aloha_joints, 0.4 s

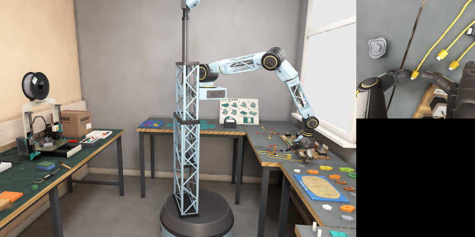R joints 56 75 22 85 -30 32 -111, 602 -421 16, 1 15 -99, 2 99 15, 23, tips 0 -25 158, 30 121 160, 0 21 160, -30 125 157. Torso joints 738. Base. Camera -506 -1774 635, 19 96 -21, 98 -19 0
[0.978, 1.301, 0.390, 1.481, -0.525, 0.560, -1.930, 0.15, 0.000, -0.025, 0.158, 0.030, 0.121, 0.160, 0.000, 0.021, 0.160, -0.030, 0.125, 0.157, 0.738, 0.000, 0.000, 0.000]

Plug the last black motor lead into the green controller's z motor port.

[0.991, 1.233, 0.407, 1.530, -0.514, 0.584, -1.926, 0.14, 0.000, -0.023, 0.158, 0.030, 0.125, 0.157, 0.000, 0.022, 0.159, -0.030, 0.125, 0.156, 0.738, 0.000, 0.000, 0.000]
